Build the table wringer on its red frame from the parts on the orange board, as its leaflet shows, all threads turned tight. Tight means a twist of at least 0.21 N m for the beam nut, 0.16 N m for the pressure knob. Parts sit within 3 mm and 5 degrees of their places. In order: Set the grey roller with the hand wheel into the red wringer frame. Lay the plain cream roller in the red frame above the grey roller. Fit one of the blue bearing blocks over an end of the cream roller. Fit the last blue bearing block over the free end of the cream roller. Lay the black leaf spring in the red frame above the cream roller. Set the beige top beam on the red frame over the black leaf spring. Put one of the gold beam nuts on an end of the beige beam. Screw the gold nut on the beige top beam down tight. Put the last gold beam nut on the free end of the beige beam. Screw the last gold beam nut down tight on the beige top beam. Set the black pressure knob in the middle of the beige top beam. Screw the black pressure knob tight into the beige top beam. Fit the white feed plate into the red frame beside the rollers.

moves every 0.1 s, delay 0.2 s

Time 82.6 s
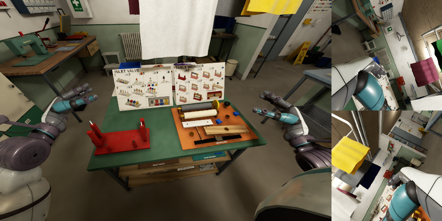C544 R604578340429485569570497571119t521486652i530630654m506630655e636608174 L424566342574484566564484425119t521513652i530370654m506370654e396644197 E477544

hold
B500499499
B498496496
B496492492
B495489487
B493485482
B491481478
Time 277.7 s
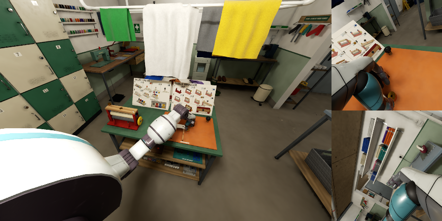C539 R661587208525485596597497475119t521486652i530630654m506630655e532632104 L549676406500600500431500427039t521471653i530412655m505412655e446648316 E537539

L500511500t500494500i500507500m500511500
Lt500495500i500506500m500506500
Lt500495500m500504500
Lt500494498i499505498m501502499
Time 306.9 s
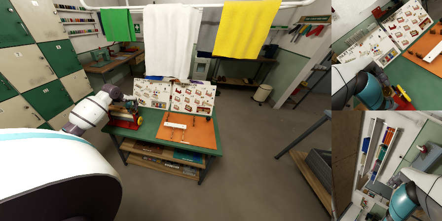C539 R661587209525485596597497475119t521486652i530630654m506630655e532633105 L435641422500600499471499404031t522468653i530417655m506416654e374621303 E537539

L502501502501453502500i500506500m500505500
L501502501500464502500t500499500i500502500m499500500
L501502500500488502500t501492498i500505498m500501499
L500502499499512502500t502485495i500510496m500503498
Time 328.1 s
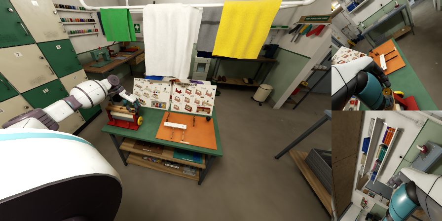C539 R661587209524485596597497475119t521486652i530630654m506630655e532633105 L435641422499600500400499505023t522464653i530421655m506421654e366585326 E537539

Lm500498500
Lt500501500
L500500500500495500500
L500500501500486500500m500501500
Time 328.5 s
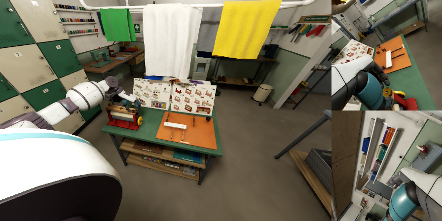C539 R661587209525485596597497475119t521486652i530630654m506630655e532633104 L434641421499600500400499493032t522467653i530416655m506414654e363586322 E537539

L500501501500475500500
L500501500501465499500
L500501499501461499500t500499500i499502500m500501500
L500501499501465499500t500496500i499504500m500504500
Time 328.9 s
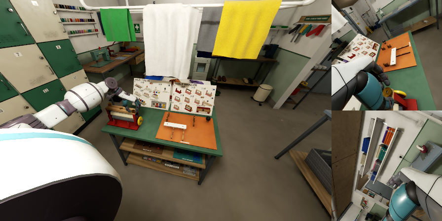C539 R661587209524485596597497475119t521486652i530630654m506630655e532632104 L435642422499600499403499474032t522468653i530415655m506415654e361587319 E537539

L501501500501472500500t500494499i500505499m500502500
L501502501501484500500t499500500i500502500m500501500
L501500501501494500500t500499500m500502500
L500500500t500498500m500504500
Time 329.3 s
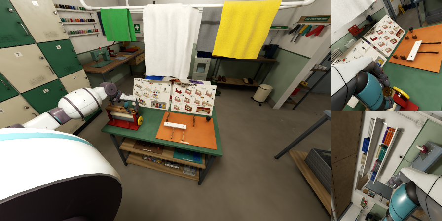C539 R661587209524485596597497475119t521486652i530630654m506630655e532633105 L435642422500600499427500431026t522465653i530419655m506418654e357591310 E537539

Lt500497500
Lt500497500m500504500
Lt500502501m500504501
Lm500505500
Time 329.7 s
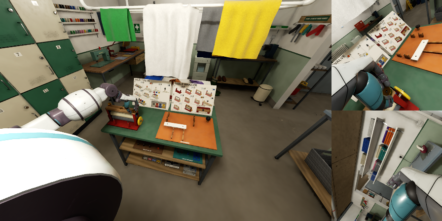C539 R661587209525485596597497475119t521486652i530630654m506630655e532633105 L435642422500600500431500428023t522463653i530419655m506422654e357592308 E537539

Lt501491498i500507498m500502499
Lt502480494i500514496m500505497
Lt501483495i500511497m500503497
Lt501483495i500511497m500505498
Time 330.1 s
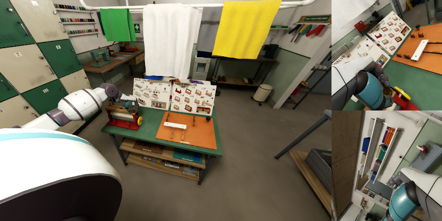C539 R661587209525485596597497475119t521486652i530630654m506630655e532633104 L435642422500600500431500428019t522462653i530422654m506424654e357592308 E537539

Lt501480494i499513496m501506497
Lt502479493i499514495m501507497
Lt502477492i499515495m501508497
L500500500500503500500e498492503
L500500500500516500500e498483510
L500500500500530501500
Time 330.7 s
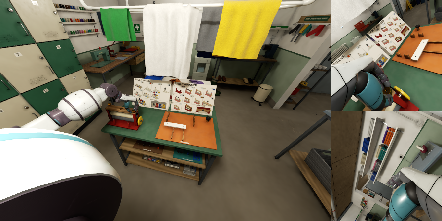C539 R661587209525485596597497475119t521486652i530630654m506630655e532633104 L435642422500600500431500428018t522461653i530422654m506424654e357592308 E537539

L500499501500527500500i500516495
Lt502474491i500518494m500509497
Lt502470489i499520493m500509496
L500499500500500500500t503467487i499521492m500510496
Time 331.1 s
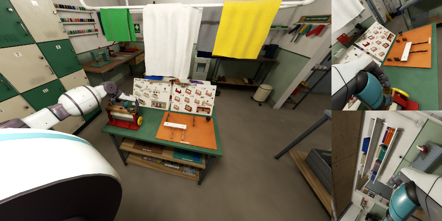C539 R661587208525485596597497475119t521486652i530630654m506630655e532632104 L435642422500600501412500452018t522461653i530422654m506425654e357586313 E537539

Lt502471490i499519494m501509497
Lt502477492i500515495m501506497
L500499500500505500500m501507497
L500500500500513501500t502473490i499518494m501508496
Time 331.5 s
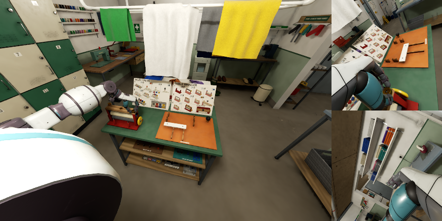C539 R661587208525485596597497475119t521486652i530630654m506630655e532632104 L434642422500600501411501454017t522461653i530423654m505425654e357586314 E537539

L500500500500513501500t502476492i499516495m501507497
Li499515495
Lt502475491i499516494m500508497
Lt501477492i499515495m500507497
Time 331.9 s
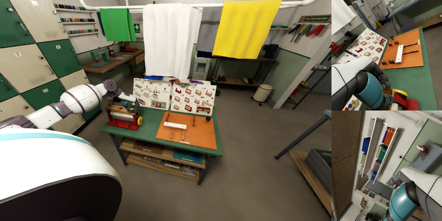C539 R661587208525485596597497475119t521486652i530630654m506630655e532632104 L434642422500600501406500466017t522461653i530423654m506425654e359585316 E537539

hold
hold
L500500501500512500500e504490512
L500500501500524500500e508478523
L501500501499530500500e512474528
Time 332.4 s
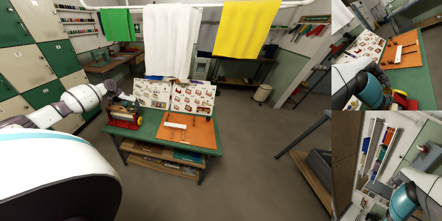C539 R661587208525485596597497475119t521486652i530630654m506630655e532632104 L434642422500600501406500467017t522461653i530422654m506425654e359585316 E537539

L500499501499523501500t503474491i499517494m501508497e511479523
Lt503470489i499519493m501509496
Lt503467487i499521492m501510496
L500499500500500500500
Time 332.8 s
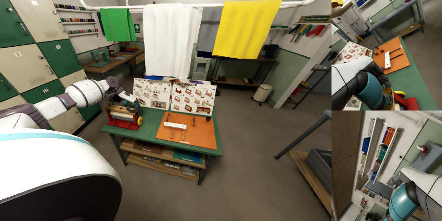C539 R661587208525485596597497475119t521486652i530630654m506630655e532632104 L434642422500600500400500501017t522461653i530423654m506425654e363576326 E537539

Lt502471489i500519493m500508497
L501500500500506500500t501477493i500515495m500506498e502492505
L500500500500513500500t501476492i499516494m500507497
L500500500500518500500t501477493i499515495m501506498
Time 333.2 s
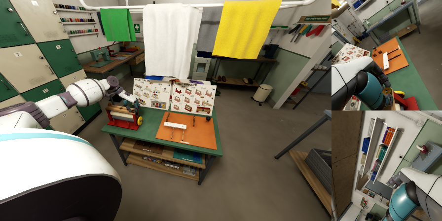C539 R661587208525485596597497475119t521486652i530630654m506630655e532632104 L434642422500600500400500502017t522461653i530423654m506425654e363576326 E537539

L500500500500520500500e520524513
L500500500500520501500t502472490i500518494m501508497e523530512
L500500500500514501500t503469488i499521492m501510496
Lt503468487i499522492m501510495
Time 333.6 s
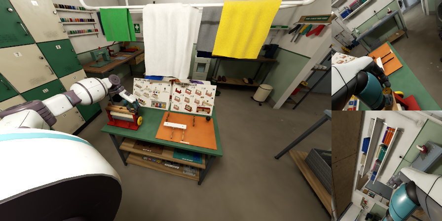C539 R661587208525485596597497475119t521486652i530630654m506630655e532632104 L434642422501600501403500525018t522461653i530422654m506425654e368579331 E537539

hold
hold
Lt502474491i499517494m500508497
Lt500490497i499507498m500503499
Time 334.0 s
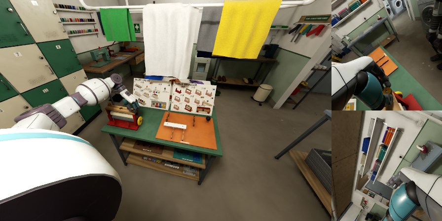C539 R661587208525485596597497475119t521486652i530630654m506630655e532632104 L434642422500600501407500537017t522461653i531423654m506425654e372584333 E537539

Lt500501500i499500500m500500501
Li500499500m500499500
Li500499500
Lt500500499i500499500m500499500
Lt500502500i500498500m500497500
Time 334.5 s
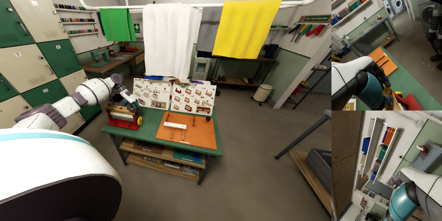C539 R661587208525485596597497475119t521486652i530630654m506630655e532632104 L434642422500600501407500537021t522463653i531421655m506423655e372584333 E537539

Lt500505500i500494500m501492500
Lt500506500i500493500m501491499
Lt500504500i499496500m500495500
L500500500500499500500t500501500i499500500
L500499500500490500500
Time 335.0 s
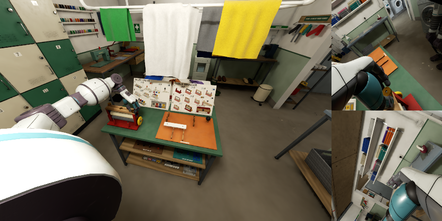C539 R661587208525485596597497475119t521486652i530630654m506630655e532632104 L434642422500600501407500537031t522467653i531416655m506417654e372583333 E537539

L501497500500480500500m500501500e485500484
L501496499500473499500e485516476
L501499498500469499500e491535470
L499501499500467499500e495543467
